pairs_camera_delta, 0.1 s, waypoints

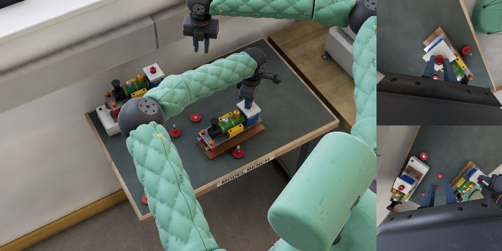R 45 -263 1733, 4 58 81, 98 13 -14, 23. L 212 -80 1775, 4 59 81, -35 77 -54, 21. Base. Camera 1552, -4 -59 -81

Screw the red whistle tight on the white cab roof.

R: position x=+1 y=+0 z=-1 | L: position x=-1 y=+1 z=-1 rotation rx=+1.3 ry=+23.3 rz=+31.8 grip=-10 | base forward=+0 left=+0 turn_left=+0.0
